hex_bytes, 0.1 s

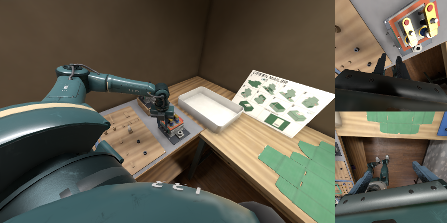R 453 90 -8, 0 100 0, 79 0 -62, 110. L -26 462 404, 0 100 0, 99 0 -11, 28. Base. Head 38 42. Camera 583, 0 67 74, 100 0 0

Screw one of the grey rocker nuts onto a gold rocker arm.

80080080080080080000074F74C8887FE80A6AFBFC800800800800800
